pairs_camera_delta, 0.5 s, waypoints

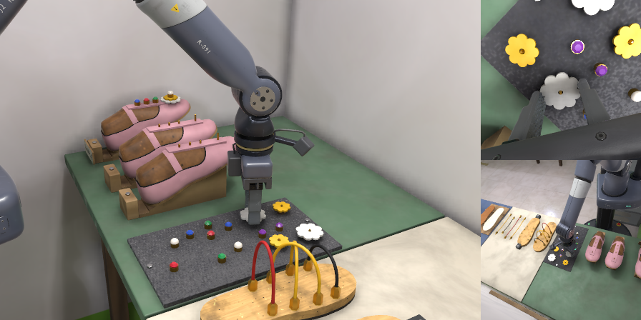R 22 90 898, -2 90 44, 10 44 -89, 42. Camera 508, 2 -90 -44

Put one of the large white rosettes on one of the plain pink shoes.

position x=-8 y=-80 z=-20 grip=-5
